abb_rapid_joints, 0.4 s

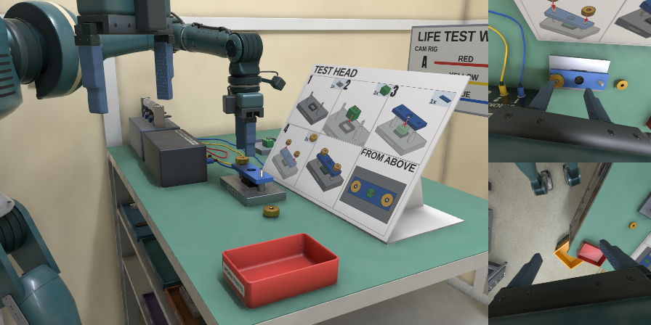R joints 104 6 -78 83 -77 105 -99, 415 42 1109, 0 0 -100, 0 100 0, 110. L joints -33 97 30 112 94 -84 -111, 371 427 949, 1 0 -100, 69 -72 0, 57. Torso joints 380. Base. Camera 776 -362 1178, -44 85 -29, 89 46 -1
T_ROB_R: MoveAbsJ [104.4,5.8,-78.0,83.5,-76.9,104.6,-99.0], vmax, fine, tool0;
T_ROB_R: g_MoveTo 110.0;
T_ROB_L: MoveAbsJ [-33.5,96.9,29.8,111.6,93.8,-84.0,-111.1], vmax, fine, tool0;
T_ROB_L: g_MoveTo 57.1;
Set_torso [380.4];
Set_base [0.0,0.0,0.0];

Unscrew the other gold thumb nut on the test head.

T_ROB_L: MoveAbsJ [-29.5,88.5,29.3,112.4,88.9,-90.4,-142.6], vmax, fine, tool0;
Set_base [0.1,0.0,0.0];
